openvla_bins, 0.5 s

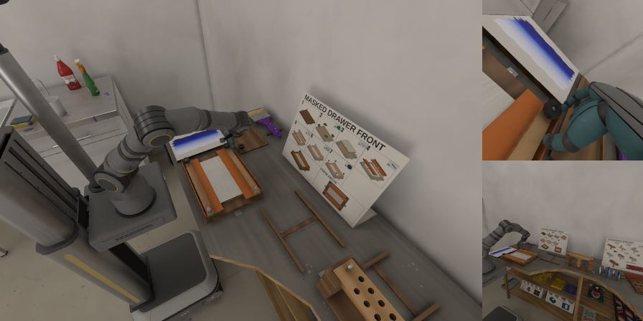R -47 -68 976, 5 71 71, -42 -63 66, 26, tips 13 14 104, 13 69 105, 6 37 62. Base. Camera 703, -5 -71 -71

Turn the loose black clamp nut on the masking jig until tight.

116 136 120 128 128 128 77 128 128 128 127 127 128 128 128 128 128 128 128
